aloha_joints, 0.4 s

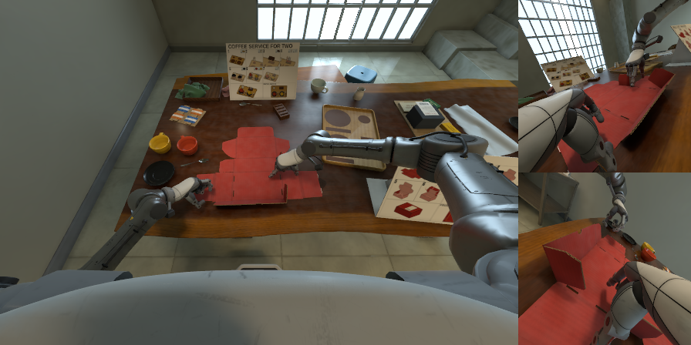R joints 54 44 -82 92 94 -37 -48, 568 -110 39, 0 0 -100, -4 100 0, 73, tips 9 -10 133, 16 111 135, 7 47 80, -11 44 71. L joints -9 38 -21 118 56 -41 -4, 455 213 59, 3 -45 -89, -86 44 -25, 24, tips 15 -23 122, 17 -78 123, 7 -47 80, -11 -44 71. Torso joints 822. Base. Head 0 57. Camera 124 1 757, 54 0 -84, 0 -100 0
[-0.164, 0.658, -0.370, 2.053, 0.970, -0.709, -0.063, 0.23, 0.015, -0.023, 0.122, 0.017, -0.078, 0.123, 0.007, -0.047, 0.080, -0.011, -0.044, 0.071, 0.945, 0.764, -1.435, 1.602, 1.647, -0.644, -0.832, 0.70, 0.009, -0.010, 0.133, 0.016, 0.111, 0.135, 0.007, 0.047, 0.080, -0.011, 0.044, 0.071, 0.822, 0.000, 0.000, 0.000, 0.000, 0.998]

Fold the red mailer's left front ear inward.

[-0.290, 0.472, -0.313, 2.070, 0.775, -0.682, 0.077, 0.25, 0.015, -0.022, 0.122, 0.017, -0.080, 0.123, 0.007, -0.047, 0.080, -0.011, -0.044, 0.072, 0.920, 0.738, -1.432, 1.554, 1.654, -0.638, -0.874, 0.70, 0.009, -0.010, 0.133, 0.016, 0.113, 0.135, 0.006, 0.047, 0.080, -0.011, 0.044, 0.071, 0.822, 0.000, 0.000, 0.000, 0.002, 0.997]
